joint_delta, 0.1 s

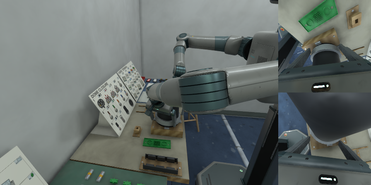R joints 96 34 -122 123 -114 40 27, 510 -54 84, 13 40 -91, 95 -32 0, 128. L joints 92 33 -114 101 -72 49 -52, 558 71 85, -14 -40 -90, 94 -33 0, 128. Torso joints 739. Base. Camera 522 797 601, 21 -89 -41, -98 -21 -4

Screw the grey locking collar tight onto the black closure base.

R515495488424702458164500 L536522444591390408754501 B500500500
